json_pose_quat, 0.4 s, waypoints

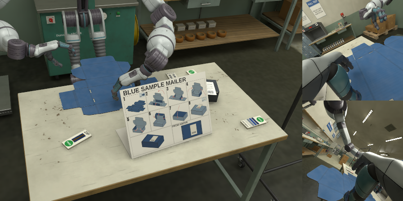R 436 -203 126, 6 66 -75, 9 75 66, 81, tips 22 7 153, 30 108 155, 6 109 154. L 749 36 69, -14 -4 -99, -1 100 -4, 84, tips 22 -7 154, 30 -112 155, 6 -111 154. Base. Camera 1907 -371 1019, -71 33 -62, 37 93 8
{"right": {"position": [0.436, -0.203, 0.126], "rotation": [0.010, 0.052, 0.934, 0.353], "gripper": 0.081, "thumb": [0.022, 0.007, 0.153], "index": [0.030, 0.108, 0.155], "middle": [0.006, 0.109, 0.154]}, "left": {"position": [0.749, 0.036, 0.069], "rotation": [0.072, 0.002, -0.997, 0.018], "gripper": 0.084, "thumb": [0.022, -0.007, 0.154], "index": [0.030, -0.112, 0.155], "middle": [0.006, -0.111, 0.154]}, "base": [0.000, 0.000, 0.000]}

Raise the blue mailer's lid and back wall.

{"right": {"position": [0.383, -0.200, 0.032], "rotation": [0.004, 0.013, 0.870, 0.494], "gripper": 0.069, "thumb": [0.022, 0.014, 0.153], "index": [0.030, 0.102, 0.155], "middle": [0.006, 0.101, 0.154]}, "left": {"position": [0.750, 0.037, 0.071], "rotation": [0.070, 0.001, -0.997, 0.016], "gripper": 0.085, "thumb": [0.022, -0.005, 0.154], "index": [0.030, -0.111, 0.155]}}
